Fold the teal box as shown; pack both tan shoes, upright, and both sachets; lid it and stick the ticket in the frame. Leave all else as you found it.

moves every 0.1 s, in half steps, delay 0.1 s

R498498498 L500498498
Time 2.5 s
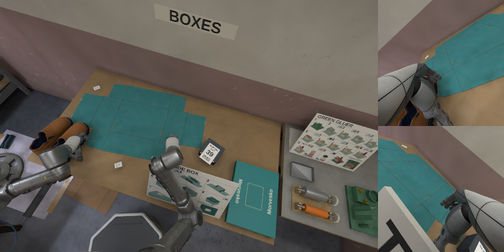C563 R494731326500600500496500600104t509490633i525612635m507613635r489613631e524737241 L379738325500600500504500400104t509510633i525388635m506387635r489387631e308719257

R498492498 L500494498
R500480498e500482502 L498480498e500482500
R500464498e500464500 L498464498e500464500
R500452498e500454502 L500452498e502454502
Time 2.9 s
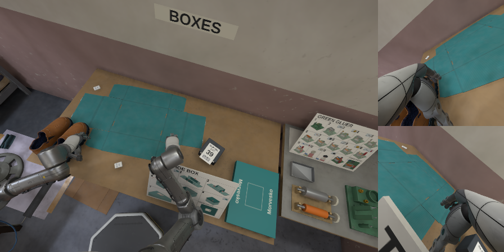C563 R494728326500600500496500600104t509490633i525612635m507613635r489613631e524736242 L379735325500600500504500400104t509510633i525388635m506387635r489387631e308718257

R499446496e499454508 L501446496e501454504
R498450498e499456506 L498450498e501456504
R498456500e499458504 L498458500e500458502
R500458500e500458502 L498458498e502460500
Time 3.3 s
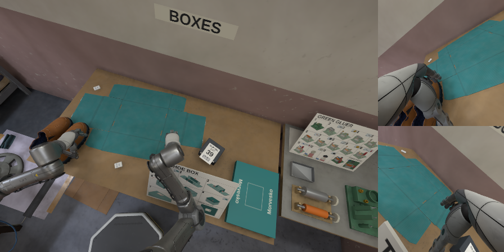C563 R494717326500600500496500600104t509490633i525612635m507613635r489613631e524726242 L379725325500600500504500400104t509510633i525388635m506387635r489387631e308708258

R500464498e498460498 L500464498e500462498
R499478496e497472493 L500478498e501470496
hold
hold
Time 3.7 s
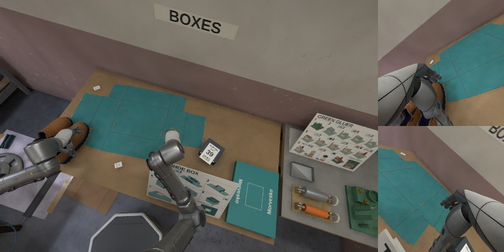C563 R494711325500600500496500600104t509490633i525612635m507613635r489613631e524718241 L379718325500600500504500400104t509510633i525388635m506387635r489387631e308700257

R500498500
hold
hold
R496496499
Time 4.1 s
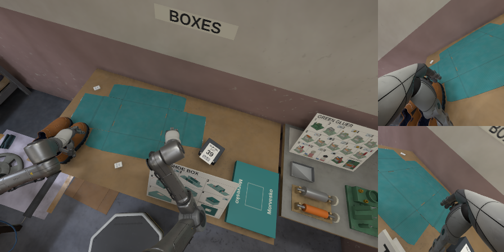C563 R494711326500600500496500600104t509490633i525612635m507613635r489613631e524718241 L379719325500600500504500400104t509510633i525388635m506387635r489387631e308700257

R484496507500494500500e501492514
R462494521500486498500e506478532
R438492537499478496500e509464550
R418492546497472495500e510450567
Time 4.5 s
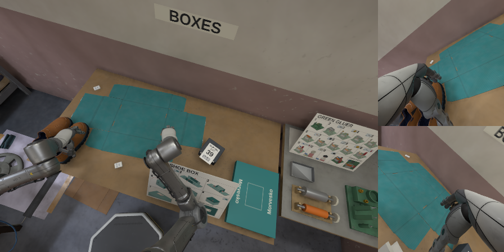C563 R487710331502600499486501599104t509490633i525612635m507613635r489613631e525714247 L379719325500600500504500400104t509510633i525388635m506387635r489387631e308699257

R405494550495468493500e512434579
R406498548492466490500e513418586
R416504546490468490500e513404586
R437510543488472488500e513394582
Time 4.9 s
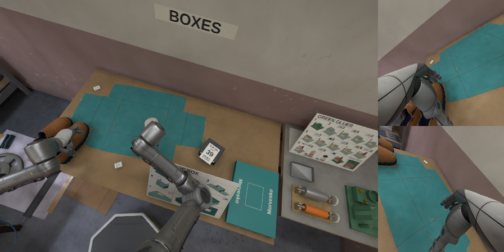C563 R469711340510599494465509593104t509490633i525612635m507613635r489613631e527702261 L379719325500600500504500400104t509510633i525388635m506387635r489387631e308699257

R465512544486480485500e515384574
R494508544486490485500e513378563
R523502543488498486500e513380549
R545496543492506488500e514386535
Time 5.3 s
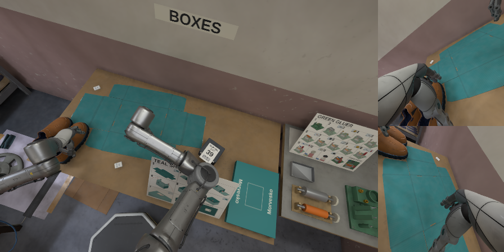C563 R464713350523596485456524587104t509490633i525612635m507613635r489613631e530677277 L379719325500600500504500400104t509510633i525388635m506387635r489387631e308699257

R560488541494510491500e512400523
R563482536495512493500e507414516
R556480529499512494500e504430511
R543482520501510496500e503452505
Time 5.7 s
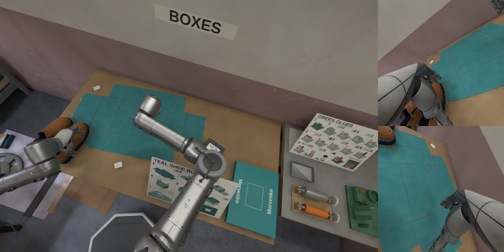C563 R477711359529593478465532588104t509490633i525612635m506613635r489613631e533654283 L379719325500600500504500400104t509510633i525388635m506387635r489387631e308699257

R526488511500506498500e499474504
hold
R500496498
hold
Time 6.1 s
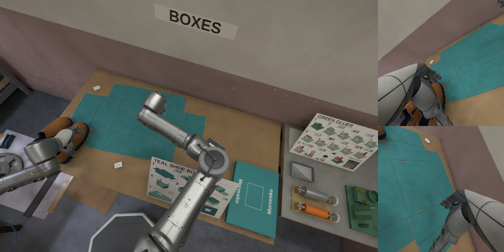C563 R482710361530593477469533589104t509490633i525612635m507613635r489613631e534647283 L379719325500600500504500400104t509510633i525388635m506387635r489387631e308700257

hold
hold
hold
R499496496
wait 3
L496500499500502502500
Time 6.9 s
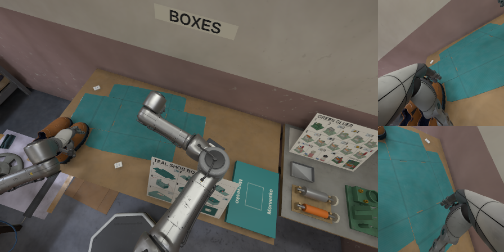C563 R481709361530593477469532589104t509490633i525612635m507613635r489613631e534647283 L379719325500600500504500400104t509510633i525388635m506387635r489387631e308700257

L481510513495506507500
L455526534487514516500
L420538557479522525500e468444521
L387536573473526526500e459424525
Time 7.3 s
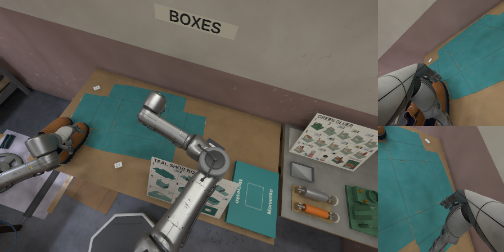C563 R482709360530593477469532589104t509490633i525612635m507613635r489613631e534647283 L372723330491599493497492400104t509510633i525388635m506387635r489387631e306696258

L355522581471526523500e455412522
L337502578477522516500e456412516
L339482568484516507500e460418509
L356470553490512500500e466426506
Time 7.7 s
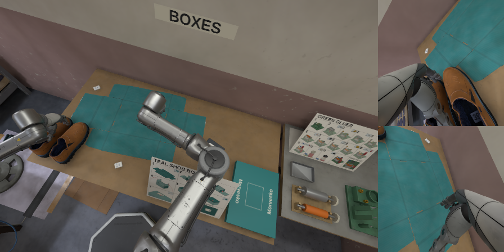C563 R481709361530593477469532589104t509490633i525612635m506613635r489613631e534647283 L340727347473593476482471406104t509510633i525388635m506387635r489387631e297678263

L394470535496508499500e477446502
L442478518e491472502
L479488506502500500500
hold
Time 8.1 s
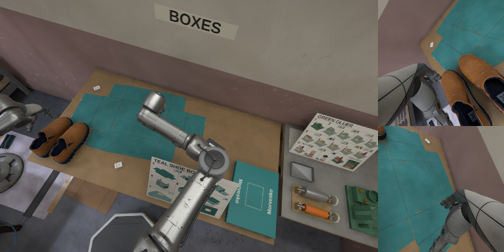C563 R481709361530593477469532589104t509490633i525612635m506613635r489613631e534647283 L320722354472592474477467408104t509510633i525388635m506387635r489387631e291666263

hold
hold
hold
L501498496
L501498494
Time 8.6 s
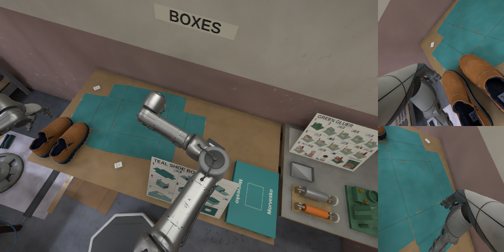C563 R481709361530593477469532589104t509490633i525612635m506613635r489613631e534647283 L320722354472593474477468408104t509510633i525388635m506387635r489387631e291666263

L501496494
hold
hold
hold
B503500498
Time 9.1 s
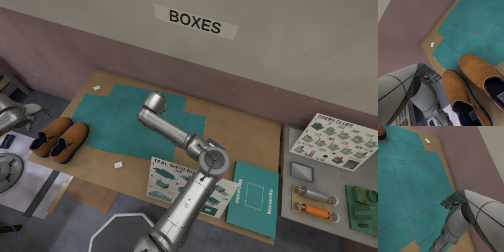C563 R481709361530593477469532589104t509490633i525612635m506613635r489613631e534647283 L320722353472593474477468408104t509510633i525388635m506387635r489387631e291666263

B509501495
B516502490
B524502485
B531502481
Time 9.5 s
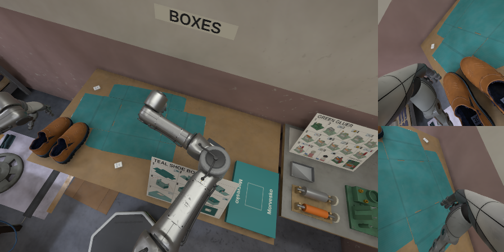C563 R484709363530593477470532590104t509490633i525612635m507613635r489613631e535647285 L323721358472593475476468408104t509510633i525388635m506387635r489387631e292666269

R502500500 B537502478
B542503474
B545503472
B547503471
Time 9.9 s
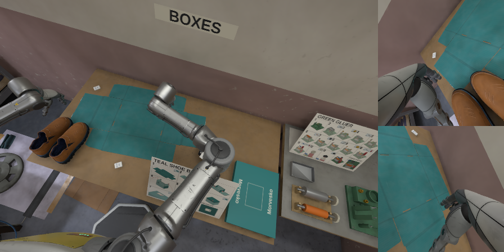C563 R494709374528593475476532592104t509490633i525612635m507613635r489613631e540647293 L333722381470593477470468410104t509510633i525388635m506387635r489387631e296666293

B548503470
B547503470
B546503471
B543503474
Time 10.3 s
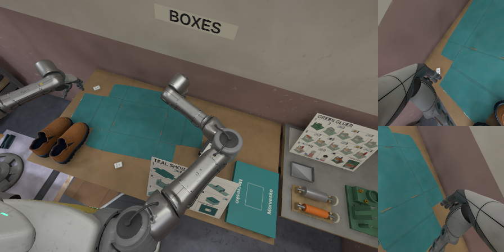C563 R510709388525593472485532593104t509490633i525612635m506613635r489613631e548647302 L350722408468593479462468414104t509510633i525388635m506387635r489387631e305666324

B538503477
B533502480
B527502483
L501496496 B519502488
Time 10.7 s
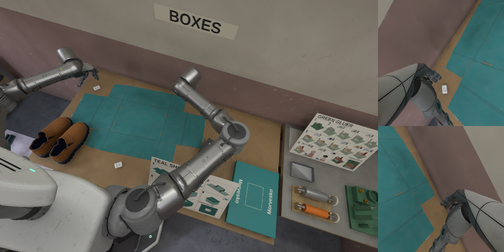C563 R523709398523593470491533594104t509490633i525612635m506613635r489613631e555647309 L365722430467592482456467417104t509510633i525388635m506387635r489387631e314666349

B511501493
hold
hold
hold
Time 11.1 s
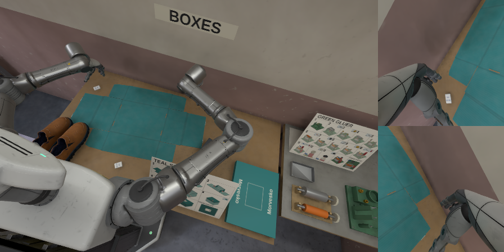C563 R527709400523593470494533594104t509490633i525612635m506613635r489613631e558647311 L371722437466592482454467418104t509510633i525388635m506387635r489387631e317666357

hold
hold
Lt500499500i500499500
Lt503481504i501490496m500494500r500499500
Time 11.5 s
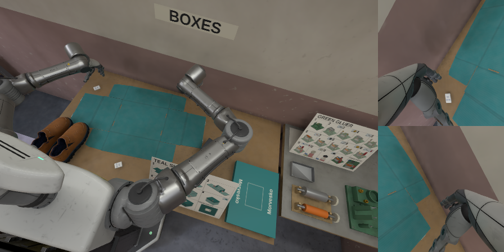C563 R527709400523593470494532594104t509490633i525612635m507613635r489613631e557647312 L370722437466593483454468418104t509510633i525388635m506387635r489387631e318666357

Lt508450504i502479490m500481497r499489497
L499496496t515416490i503465477m499464489r496476490
Lt519406467i503467474m498457478r494469484
Li502479482m498472483r493468477
